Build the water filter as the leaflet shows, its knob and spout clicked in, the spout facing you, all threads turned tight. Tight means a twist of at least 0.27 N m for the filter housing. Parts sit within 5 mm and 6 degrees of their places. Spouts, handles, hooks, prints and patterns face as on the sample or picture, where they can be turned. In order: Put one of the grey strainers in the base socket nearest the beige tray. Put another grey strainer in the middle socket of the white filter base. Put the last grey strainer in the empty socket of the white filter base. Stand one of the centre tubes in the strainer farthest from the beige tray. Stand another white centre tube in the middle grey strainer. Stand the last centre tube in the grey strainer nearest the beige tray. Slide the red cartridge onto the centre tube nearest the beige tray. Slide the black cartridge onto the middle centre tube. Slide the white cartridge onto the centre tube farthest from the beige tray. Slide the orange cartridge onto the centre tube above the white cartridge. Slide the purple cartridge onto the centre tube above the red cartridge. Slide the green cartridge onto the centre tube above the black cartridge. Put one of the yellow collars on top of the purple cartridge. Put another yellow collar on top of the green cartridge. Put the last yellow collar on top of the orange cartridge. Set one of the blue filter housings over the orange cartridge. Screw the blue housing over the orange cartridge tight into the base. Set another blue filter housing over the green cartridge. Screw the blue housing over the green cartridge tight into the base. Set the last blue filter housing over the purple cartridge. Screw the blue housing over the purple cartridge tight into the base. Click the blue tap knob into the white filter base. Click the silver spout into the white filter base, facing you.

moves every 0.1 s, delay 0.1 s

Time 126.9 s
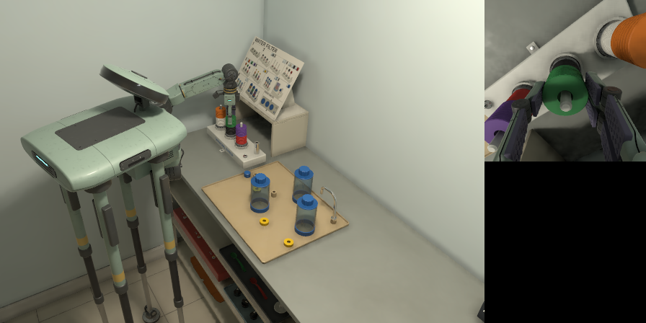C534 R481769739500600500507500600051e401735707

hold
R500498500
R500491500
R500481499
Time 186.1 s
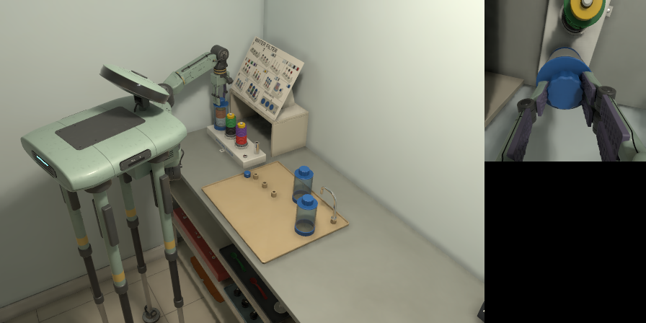C534 R469755761499600500416499446042e407723703

R500501500500554500500e498505502
R500501500500554500500
R500501500500555500500
R500501500500555500500e499506502
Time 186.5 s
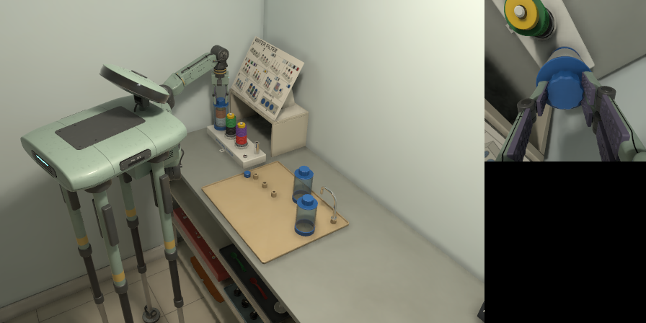C534 R469755761499600500402499522042e407725704

R500501499500554500500
R500501500500554500500e499505502
R500501500500554500500
R500501500500554500500e499505502
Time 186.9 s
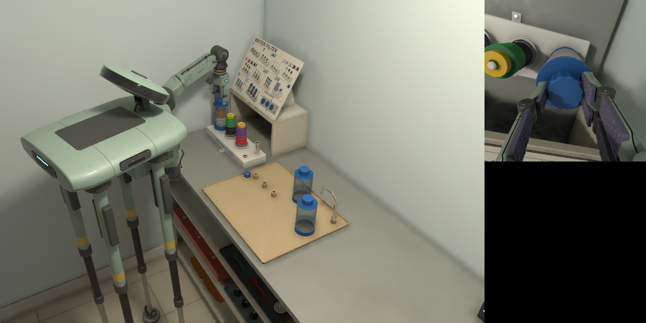C534 R469755761500600501446499584042e406728705

R500501500500554500500
R500501500500554500500e500504502
R500501500500554500500
R500501500500555500500
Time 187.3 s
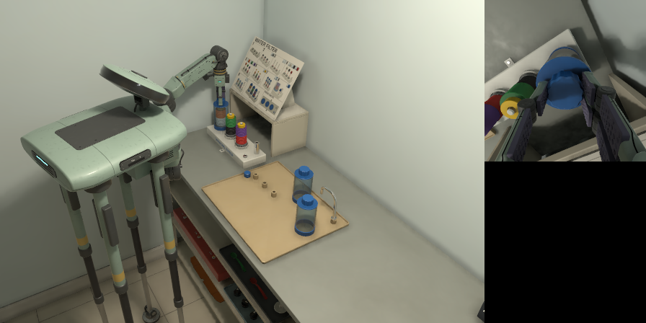C534 R469755761500600501520499598042e406730706

R500501500500555500500e501504502
R500501500500555500500
R500501500500553500500e501502501
R500501500500553500500
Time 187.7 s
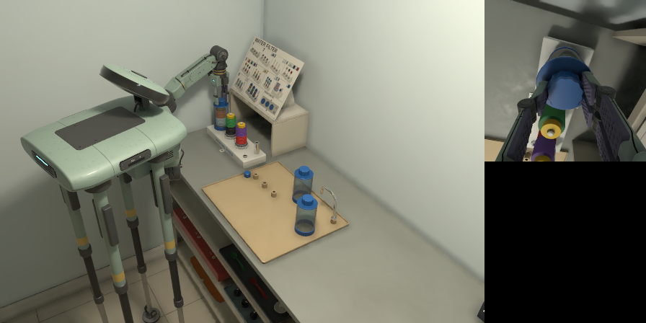C534 R469755761501600500584499555042e407731706

R500501500500546500500e501501501
R500501500500538500500e499494498
R500501500500528500500
R500501500500520500500
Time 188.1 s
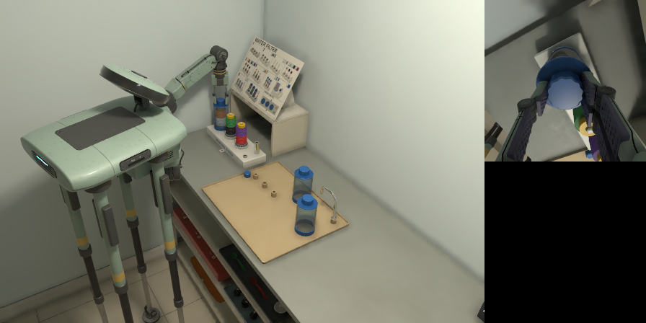C534 R469755761501600500600499497042e407730706

R500501500500511500500
hold
hold
R500501500500506500500e499497499
